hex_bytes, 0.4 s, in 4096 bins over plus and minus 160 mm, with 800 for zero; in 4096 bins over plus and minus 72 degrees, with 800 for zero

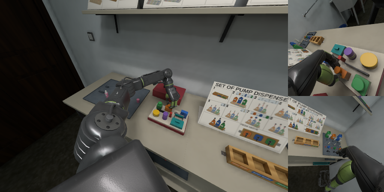R 442 127 -202, -1 100 -1, 85 1 53, 96, tips 15 -12 123, 21 106 124, 4 106 125, -13 107 122, -28 104 102. L 183 499 480, 1 100 0, -46 0 89, 16, tips 15 -29 124, 24 -61 125, 6 -60 124, -10 -43 56, -22 -42 51. Base. Head 58 40. Camera 590, 0 65 76, 100 0 0

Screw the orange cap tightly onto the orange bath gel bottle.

8018068018008008000008008008008008008008008008008008008008008008007FC7FE801800800800C6E7F68F884181177981E80377B822800800800800800800800800800800800
